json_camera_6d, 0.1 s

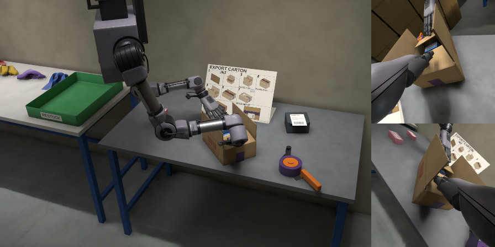R 229 154 1921, 7 82 57, 1 -57 82, 31, tips 56 104 75, 30 143 97, 5 157 98, -20 145 97, -44 122 86. L 137 -17 2201, 9 85 52, -68 -33 65, 29, tips 55 -104 75, 30 -141 100, 5 -155 101, -20 -145 98, -45 -123 84. Base. Camera 2043, -7 -84 -54
{"right": {"position": [0.229, 0.154, 1.921], "rotation": [-0.998, 0.050, 0.043, 0.007, -0.567, 0.824], "gripper": 0.031, "thumb": [0.056, 0.104, 0.075], "index": [0.030, 0.143, 0.097], "middle": [0.005, 0.157, 0.098], "ring": [-0.020, 0.145, 0.097], "little": [-0.044, 0.122, 0.086]}, "left": {"position": [0.137, -0.017, 2.201], "rotation": [-0.725, 0.410, -0.553, -0.683, -0.327, 0.653], "gripper": 0.029, "thumb": [0.055, -0.104, 0.075], "index": [0.030, -0.141, 0.100], "middle": [0.005, -0.155, 0.101], "ring": [-0.020, -0.145, 0.098], "little": [-0.045, -0.123, 0.084]}, "base": [0.000, 0.000, 0.000]}

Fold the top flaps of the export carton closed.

{"right": {"position": [0.235, 0.163, 1.909], "rotation": [-0.998, 0.051, 0.044, 0.008, -0.555, 0.832], "gripper": 0.030, "thumb": [0.056, 0.104, 0.075], "index": [0.030, 0.143, 0.097], "middle": [0.005, 0.154, 0.101], "ring": [-0.020, 0.144, 0.097], "little": [-0.044, 0.122, 0.086]}, "left": {"position": [0.146, -0.033, 2.197], "rotation": [-0.798, 0.368, -0.477, -0.596, -0.371, 0.712], "gripper": 0.029, "thumb": [0.055, -0.104, 0.075], "index": [0.030, -0.144, 0.095], "middle": [0.005, -0.154, 0.102], "ring": [-0.020, -0.145, 0.097], "little": [-0.044, -0.124, 0.084]}, "base": [0.000, 0.000, 0.000]}
